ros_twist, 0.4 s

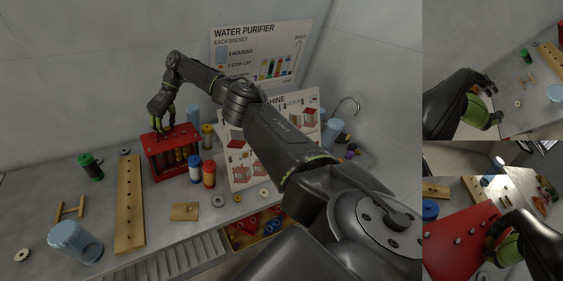R 591 -222 988, 0 1 -100, -25 97 1, 24, tips 15 27 124, 24 66 126, 6 65 125, -10 40 66, -22 39 59. L 422 256 1181, 1 0 -100, -99 17 -1, 35, tips 15 -22 124, 24 -72 126, 6 -72 125, -10 -40 66, -21 -39 60. Base. Head -37 43. Camera 89 -48 1405, 58 -43 -69, -60 -80 0

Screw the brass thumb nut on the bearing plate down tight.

right_twist: {linear: {x: 0.001, y: -0.001, z: 0.000}, angular: {x: 0.00, y: 0.00, z: -0.63}}
right_gripper: {position: 0.004}
right_thumb: {thumb_x: 0.004, thumb_y: 0.016, thumb_z: -0.004}
right_index: {index_x: 0.000, index_y: -0.008, index_z: -0.003}
right_middle: {middle_x: 0.000, middle_y: -0.005, middle_z: -0.004}
right_ring: {ring_x: 0.000, ring_y: 0.000, ring_z: -0.005}
right_little: {little_x: 0.002, little_y: -0.001, little_z: -0.004}
left_twist: {linear: {x: 0.001, y: 0.001, z: -0.001}, angular: {x: 0.00, y: 0.00, z: 0.00}}
left_gripper: {position: 0.035}
left_thumb: {thumb_x: 0.000, thumb_y: 0.000, thumb_z: 0.000}
left_index: {index_x: 0.000, index_y: 0.000, index_z: 0.000}
left_middle: {middle_x: 0.000, middle_y: 0.000, middle_z: 0.000}
left_ring: {ring_x: 0.000, ring_y: 0.000, ring_z: 0.000}
left_little: {little_x: 0.000, little_y: 0.000, little_z: 0.000}
cmd_vel: {linear: {x: 0.000, y: 0.000}, angular: {z: 0.000}}
head: {pan: 0.00, tilt: 0.00}
